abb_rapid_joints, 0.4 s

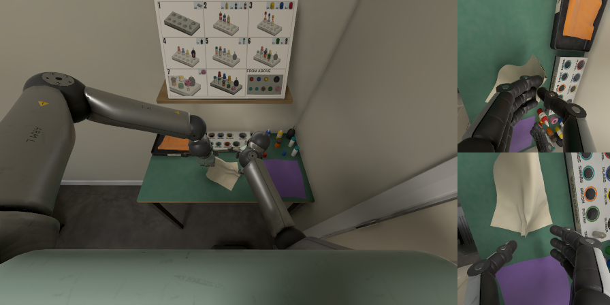R joints 13 -8 -22 94 53 -97 -22, 543 -61 105, 18 22 -96, 98 -15 15, 56, tips 0 -37 145, 23 35 147, 0 36 146, -23 36 147. L joints 92 22 -121 104 -55 -27 -11, 549 95 141, 38 -1 -93, 93 0 38, 0, tips 0 15 144, 23 4 144, 0 -2 147, -23 2 145. Torso joints 867. Base. Head 0 54. Camera 128 1 784, 58 0 -81, 0 -100 0
T_ROB_R: MoveAbsJ [13.2,-7.7,-21.9,94.0,53.1,-96.7,-21.8], vmax, fine, tool0;
T_ROB_R: g_MoveTo 55.6;
T_ROB_R: Set_thumb [0.0,-37.4,145.1];
T_ROB_R: Set_index [23.0,35.4,146.8];
T_ROB_R: Set_middle [0.0,35.9,146.4];
T_ROB_R: Set_ring [-23.0,35.9,146.5];
T_ROB_L: MoveAbsJ [92.3,21.9,-121.3,104.2,-55.3,-27.1,-11.2], vmax, fine, tool0;
T_ROB_L: g_MoveTo 0.0;
T_ROB_L: Set_thumb [0.0,14.8,143.8];
T_ROB_L: Set_index [23.0,4.0,144.4];
T_ROB_L: Set_middle [0.0,-1.9,146.8];
T_ROB_L: Set_ring [-23.0,1.6,144.5];
Set_torso [867.1];
Set_base [0.0,0.0,0.0];
Set_head [0.1,54.3];

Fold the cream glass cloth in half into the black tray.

T_ROB_R: MoveAbsJ [17.1,-3.9,-29.7,89.2,55.4,-99.3,-13.5], vmax, fine, tool0;
T_ROB_R: g_MoveTo 48.3;
T_ROB_R: Set_thumb [0.0,-35.3,145.1];
T_ROB_R: Set_index [23.0,32.1,146.8];
T_ROB_R: Set_middle [0.0,34.1,146.4];
T_ROB_R: Set_ring [-23.0,34.1,146.6];
T_ROB_L: MoveAbsJ [91.2,22.7,-121.6,101.7,-53.9,-24.3,-14.2], vmax, fine, tool0;
T_ROB_L: Set_thumb [0.0,8.9,141.0];
T_ROB_L: Set_index [23.0,4.2,144.9];
T_ROB_L: Set_middle [0.0,3.4,143.7];
T_ROB_L: Set_ring [-23.0,1.8,144.4];
Set_base [0.0,-0.1,0.0];
